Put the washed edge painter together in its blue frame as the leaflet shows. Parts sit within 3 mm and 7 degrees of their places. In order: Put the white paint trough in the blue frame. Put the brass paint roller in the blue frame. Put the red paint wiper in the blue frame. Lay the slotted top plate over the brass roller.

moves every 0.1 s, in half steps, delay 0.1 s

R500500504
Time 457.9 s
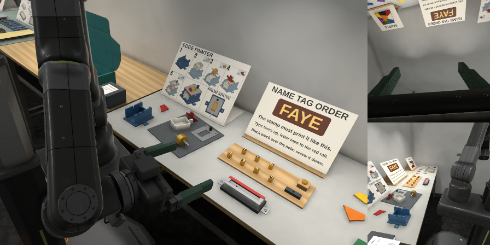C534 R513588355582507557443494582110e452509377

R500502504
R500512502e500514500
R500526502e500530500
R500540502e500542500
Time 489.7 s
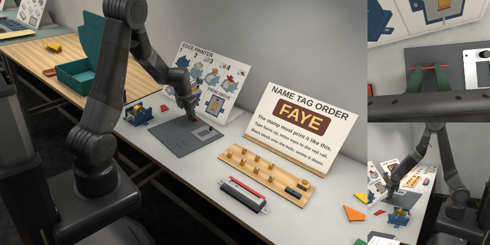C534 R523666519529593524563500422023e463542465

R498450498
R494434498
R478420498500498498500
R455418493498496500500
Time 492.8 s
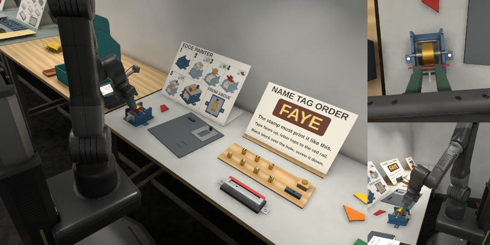C534 R456655512525593528575500434023e436532436

R502508500
R500510500
R500510500
R500512498
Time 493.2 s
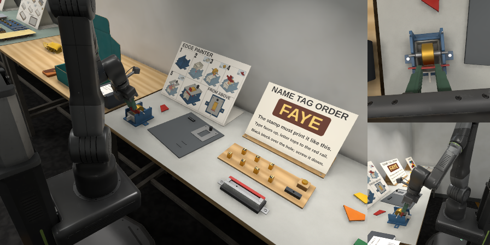C534 R456656512525593528575500434023e436532438

R500500500
R502494500
hold
hold
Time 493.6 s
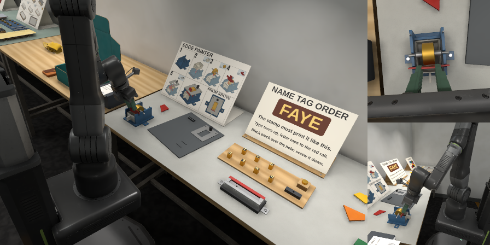C534 R456657512525593528575500434023e436532438

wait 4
R500496500
R500494498
R500496498500502500500
R502502498
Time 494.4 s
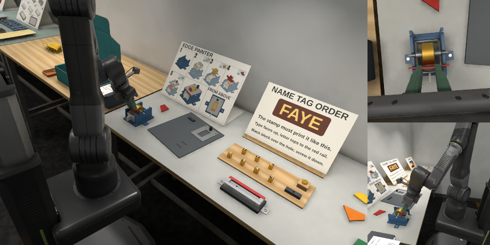C534 R456656512525593528575500434023e436532438

R500506500
R500510500
R500510500
R502512498
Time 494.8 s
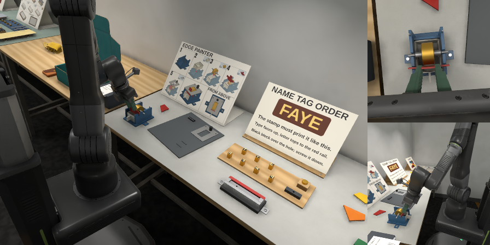C534 R456657512525593528574500433023e435532439

R502512498
R500510498
hold
hold
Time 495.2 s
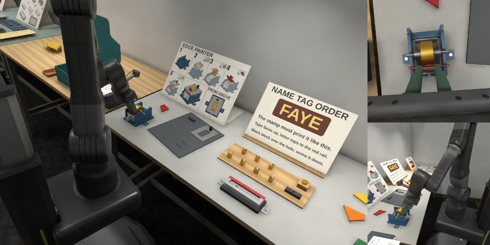C534 R456660512525593528574500433023e435532442

R500502500500500500510
hold
hold
hold
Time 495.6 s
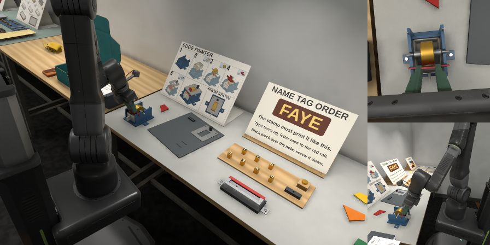C534 R456660512526592528574500433023e435532442

hold
R502498498
hold
hold
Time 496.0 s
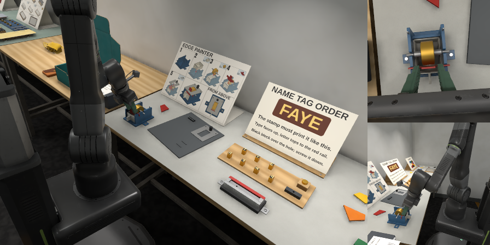C534 R456660512525593528574500433033e435532442

hold
hold
hold
hold
